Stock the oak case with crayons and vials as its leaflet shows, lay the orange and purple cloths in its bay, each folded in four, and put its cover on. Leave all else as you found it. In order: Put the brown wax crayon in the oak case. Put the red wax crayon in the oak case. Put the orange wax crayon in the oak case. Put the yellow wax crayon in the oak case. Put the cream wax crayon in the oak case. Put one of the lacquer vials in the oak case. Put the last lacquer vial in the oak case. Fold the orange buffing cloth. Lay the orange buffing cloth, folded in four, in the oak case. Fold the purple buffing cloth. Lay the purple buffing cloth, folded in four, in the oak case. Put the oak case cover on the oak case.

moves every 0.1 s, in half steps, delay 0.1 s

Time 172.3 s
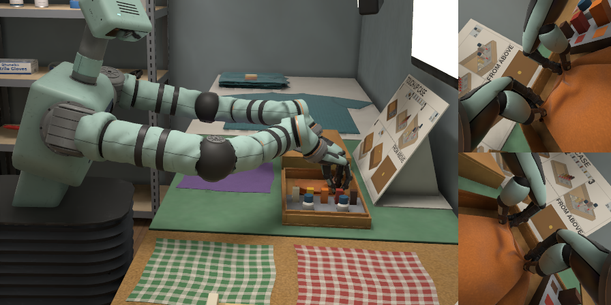C518 R572636588518598499594483528001t512530605i520542606m505545605e493596525 L574636610518598498411517543000t515469604i521455606m505457605e485601664

hold
R500500497t501513496i498493497m500496498
R500500497t501505498i500501500m500502500
R502502497t501492500i501515502m500514501
R507502497t500482499i501523500m500520500
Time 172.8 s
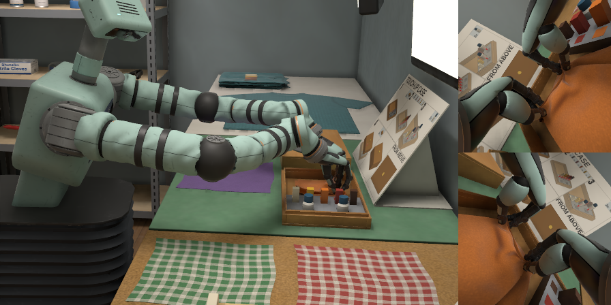C518 R573636588518598499594483528002t512530605i520542605m505546605e493596525 L574636610518598498411517543000t515469604i521455606m505457605e485601664

R510502500t500480500i500524500m500518500
R510498500t500486499i499516498
R510494500t500494500m500505500
R510490500m500508501
R508486499i500501499m500510501
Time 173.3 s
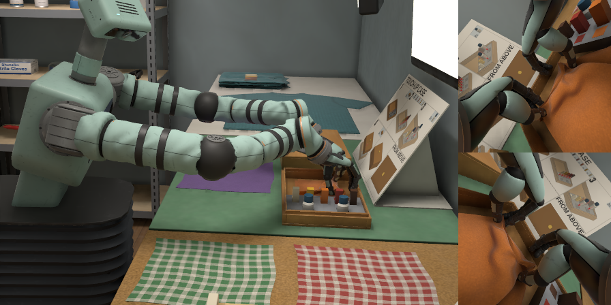C518 R575636588518598499594483529041t513511604i520567606m505561604e494596528 L574636610518598498411517543000t515469604i521456606m505457605e485601664

R503476500m500510501
R494462498m500510501
R481460492503504495500e498482479
R470468487506510487500m500499500
R464480482509514484500m500496500
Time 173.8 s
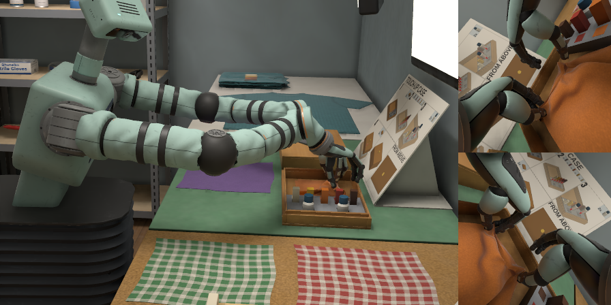C518 R575630587520598500594481527047t513511605i520568605m506572605e494592525 L574637610518598498411517543000t515469604i521456606m505457605e485601664

R465492480510516482500
R470498484510514485500
R476498488507510490500
R486496495503504495500
R494496498
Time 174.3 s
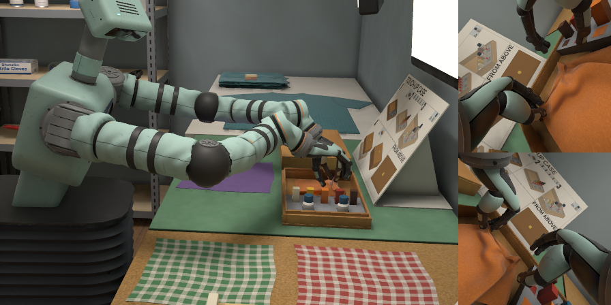C518 R567628583534594505593466513045t513511605i520568605m506568605e490595514 L574636610518598498411517543000t515469604i521456606m505457605e485601664

hold
hold
R494512498500510490500
R491526496500520483500
R492528497502520484500
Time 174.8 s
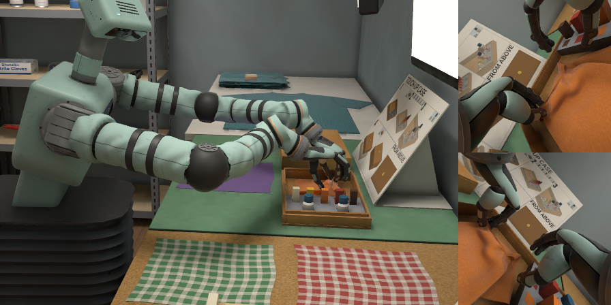C518 R567630582539592503592461508045t513511605i520568605m506568605e490597514 L574636610518598498411517543000t515469604i521456606m505457605e485601664

R493524500502514487500
R494518498e500516510
R494514501500502497500e500506507
R490508503
R482504505
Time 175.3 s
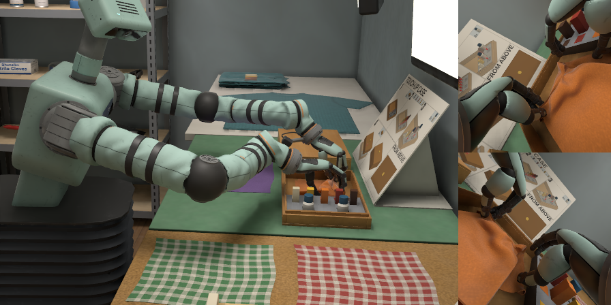C518 R566636582546589500589454499044t512511605i520568605m506568605e489603515 L574636610518598498411517543000t515469604i521456606m505457605e485601664

R477502506
R475500507
R475500507t501496500
R474500509t501495500
R473500510t501494500
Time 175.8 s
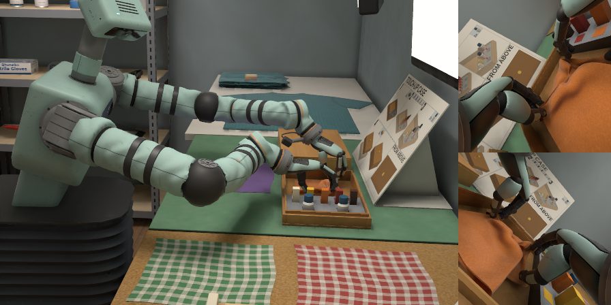C518 R560636583546589500589454499041t513514604i520568605m506568605e488605514 L574636610518598498411517543000t515469604i521456606m505457605e485601664

R476496510t500494500
R480490508t500493500
R484482506
R492468501e507482500
R500456497t500501500
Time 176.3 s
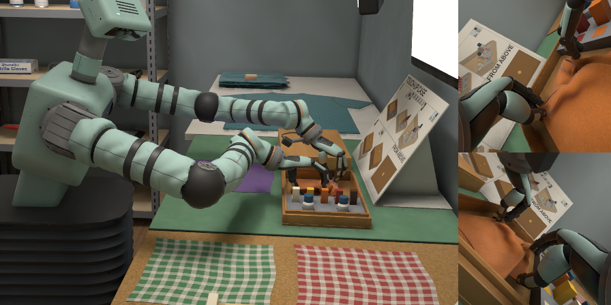C518 R556634585546589500589454500047t513508604i520568605m506568605e488606514 L574636610518598498411517543000t515469604i521456606m505457605e485601664

R508450496t500503500
R511450495
R507468497
hold
hold
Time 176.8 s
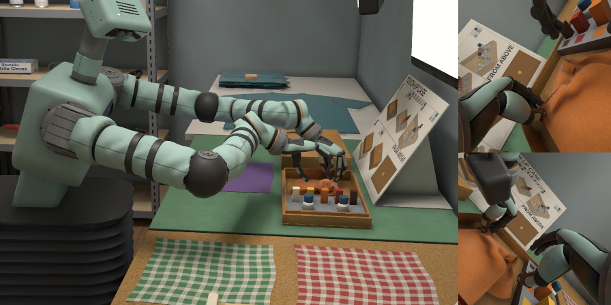C518 R558624584546589500589454500045t513510604i520568605m506568605e490600514 L574636610518598498411517543000t515469604i521456606m505457605e485602664

R497496500
R496496502t500497500i500503500m500503500
R501498508500496500500t500492500i500508500m500508500
R506502516500490500500t500487500i500513500m500513500
R506504519500488500500t500488500i500512500m500512500
R507504517500490500500t500492500
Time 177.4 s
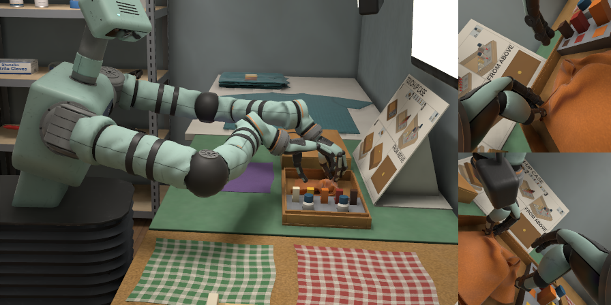C518 R559625587546589502589454504064t513501605i520578605m506578606e490600515 L574636610518598498411517543000t515469604i521456606m505457605e485602664

R507502517500490500500
R507502517500488500500
R506502519500488500500
R505504518501490498500
R504508515501492498500
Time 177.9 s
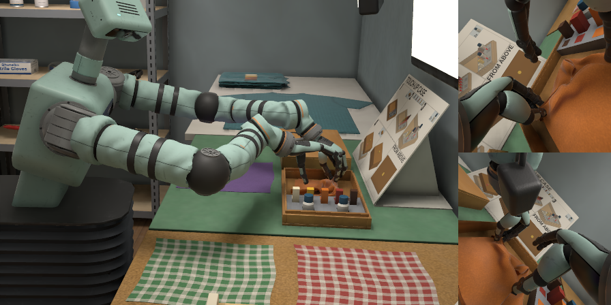C518 R561627592545589506588454513075t512496604i520583605m506583606e491600516 L574636610518598498411517543000t515469604i521456606m505457605e485602664

R505510511500494500500e501498508
R503512507500496500500
R499512504
R499514502
R500514500
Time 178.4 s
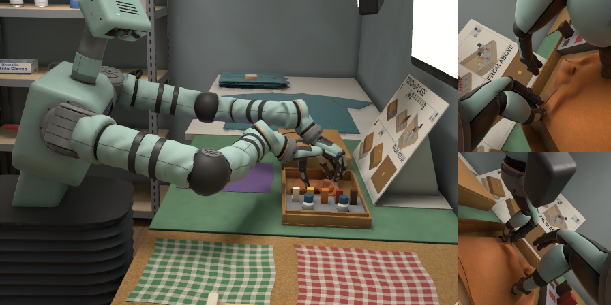C518 R563631594545589509587454516075t512496604i520583605m506583606e491601518 L574636610518598498411517543000t515469604i521456606m505457605e485601664

R499512502
R499510502
R502506497
R506504492
R512504486
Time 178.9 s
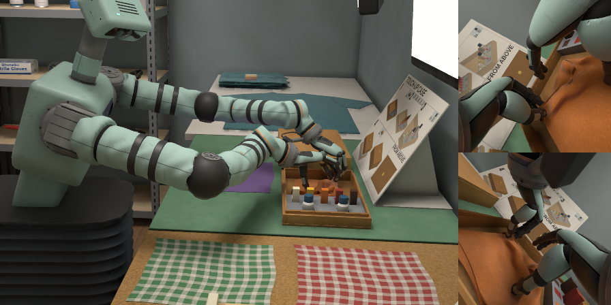C518 R563634594545589509587454516075t513495604i520583605m506583606e490603518 L574636610518598498411517543000t515469604i521456606m505457605e485601664

R518504485
R519504484
R519504484t496502500
R521504483
R522504486t494504501
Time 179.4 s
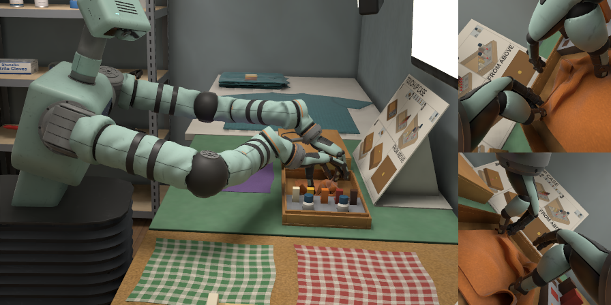C518 R567634590544589509588455516077t517493604i520583605m506583606e490602517 L574636610518598498411517543000t515469604i521456606m505457605e485601664

R522504486t493504501
R519502487t493505501
R515494489t493505500
R509482491t494504500
R501468496t496502500e504480498
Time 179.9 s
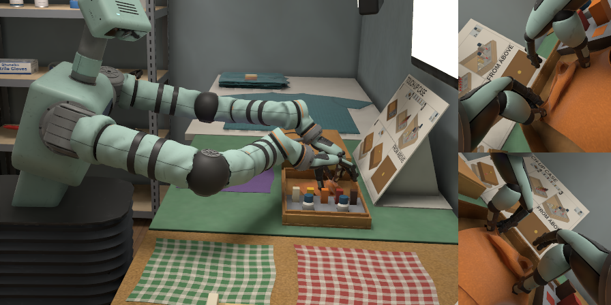C518 R572633587544589509588455516073t510498605i520583605m506583606e491601517 L574637610518598498411517543000t515469604i521456606m505457605e485601664

R494458498t501498500
R488452499t504497500
R488452499
R493468500
hold
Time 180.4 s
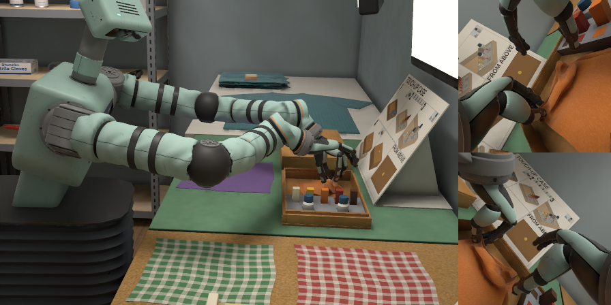C518 R571623587545589509587454516074t512496605i520583605m506583606e491595515 L574636610518598498411517543000t515469604i521456606m505457605e485602664

hold
hold
R490494493499494502500t500502500i500496500m500498500 L499498502t499491497
R481494489497486505500t500507500i500491500m500492500 L502498501t498498499i499500500m500497500
R475494490494482505500t500511500i500487500m500489500 L506498499t498510500i500487501m501485501
R472494495494480505500t500510500i500489500m500488500 L508500499t498518500i500481500m500481500
